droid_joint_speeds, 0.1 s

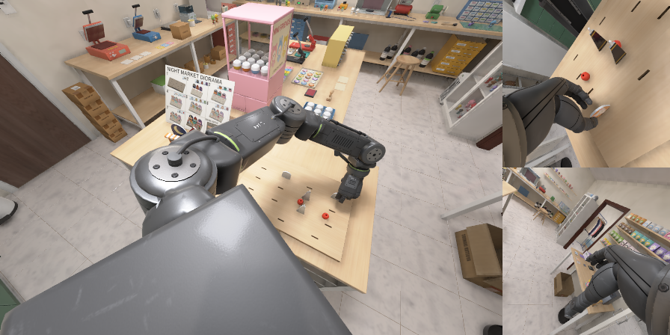R joints 13 103 14 123 78 -57 44, 480 -351 1312, 38 0 -92, 92 0 38, 81, tips 13 -10 103, 18 89 104, 3 90 105, -11 90 102, -24 88 86. L joints 76 25 -101 64 108 -72 -122, 549 128 898, 33 1 -95, 84 46 29, 23, tips 13 -22 104, 20 -58 105, 6 -57 105, -8 -33 55, -18 -32 50. Torso joints 812. Base. Head 57 54. Camera 94 60 1474, 32 50 -80, 84 -55 0

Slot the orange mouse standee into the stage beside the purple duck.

[0.00, 0.00, 0.00, 0.00, 0.00, 0.00, 0.00, 0.00, 0.000, 0.000, 0.000, 0.000, 0.000, 0.000, 0.000, 0.000, 0.000, 0.000, 0.000, 0.000, 0.000, 0.000, 0.000, -0.11, -0.06, 0.01, -0.14, -0.03, 0.05, -0.09, 0.80, 0.001, -0.027, 0.000, 0.000, 0.015, 0.000, 0.000, 0.015, 0.000, 0.000, 0.000, 0.000, 0.000, 0.000, 0.000, 0.000, 0.000, 0.000, 0.00, 0.00, 0.00]
